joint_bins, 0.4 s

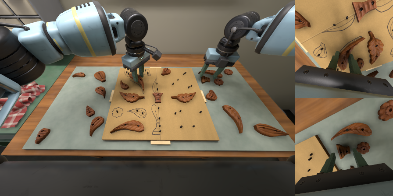R joints 144 43 -117 83 -74 79 46, 598 -307 49, 0 0 -100, -19 -98 -1, 54. L joints 130 14 -92 79 96 -90 -65, 569 41 62, 0 0 -100, -77 63 0, 30. Torso joints 297. Base. Head 0 55. Camera 219 0 386, 57 0 -82, 0 -100 0

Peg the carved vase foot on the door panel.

122 128 127 129 125 122 129 125 125 129 127 129 126 130 128 1 128 128 128 128 128 128
